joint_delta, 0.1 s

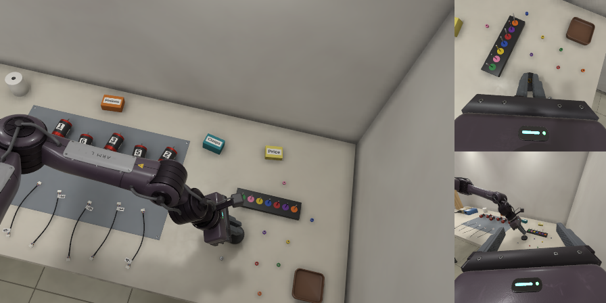R joints -5 66 2 119 -29 32 -126, 484 -158 294, 39 92 -7, 92 -38 12, 110. L joints 63 54 -80 100 -43 -24 -87, 583 167 57, 52 -26 -81, -45 -89 0, 9. Torso joints 720. Camera 324 -57 1033, 32 37 -87, 84 -54 8

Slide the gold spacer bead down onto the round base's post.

L495498497495510499493498
